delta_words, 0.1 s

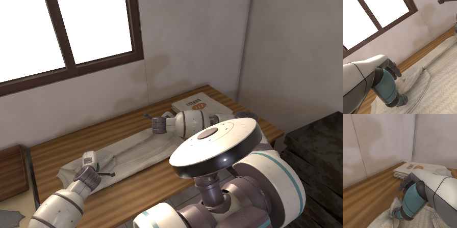R -88 920 1180, -30 82 48, 67 -18 72, 60, tips 21 18 153, 30 98 155, 6 98 155. L -421 913 840, -17 88 44, 32 47 -82, 61, tips 22 -17 153, 30 -98 155, 5 -98 155. Base. Camera 962, -2 58 81, 100 3 0

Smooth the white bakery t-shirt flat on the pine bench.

R right 1 up 4 tipnear 1 tipright 1 open 1t500500500i500500500m500500500 L up 5 near 1 tipnear 2 tipright 1 open 1t500500500i500499500m500500500 B500500500
